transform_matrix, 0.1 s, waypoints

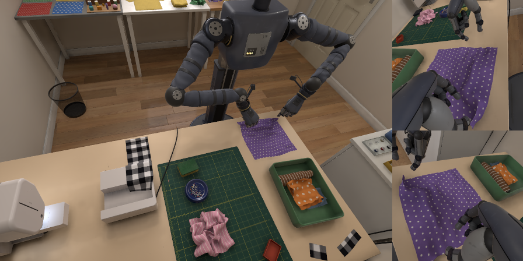R 322 -32 841, -25 14 -96, 82 57 -13, 20, tips 15 23 124, 15 72 125, 6 44 74, -10 40 66, -22 39 59. L 306 191 845, -23 -6 -97, -59 80 9, 21, tips 15 -22 124, 15 -71 126, 6 -43 74, -10 -40 66, -22 -39 59. Base. Camera 874 -573 1677, -54 23 -81, 28 96 8
right matrix: -0.524 0.815 -0.246 0.322 0.813 0.565 0.138 -0.032 0.252 -0.128 -0.959 0.841; gripper: 0.020; thumb: 0.015 0.023 0.124; index: 0.015 0.072 0.125; middle: 0.006 0.044 0.074; ring: -0.010 0.040 0.066; little: -0.022 0.039 0.059
left matrix: -0.776 -0.589 -0.227 0.306 -0.592 0.804 -0.063 0.191 0.220 0.085 -0.972 0.845; gripper: 0.021; thumb: 0.015 -0.022 0.124; index: 0.015 -0.071 0.126; middle: 0.006 -0.043 0.074; ring: -0.010 -0.040 0.066; little: -0.022 -0.039 0.059
base: 0.000 0.000 0.000

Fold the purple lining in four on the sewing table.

right matrix: -0.575 0.789 -0.218 0.349 0.784 0.607 0.127 -0.035 0.232 -0.098 -0.968 0.850; thumb: 0.015 0.022 0.124; middle: 0.006 0.044 0.075; little: -0.021 0.039 0.059
left matrix: -0.884 -0.434 -0.172 0.307 -0.435 0.900 -0.031 0.182 0.168 0.047 -0.985 0.851; index: 0.015 -0.072 0.126; middle: 0.006 -0.044 0.074; little: -0.021 -0.039 0.059
base: 0.000 0.000 0.001
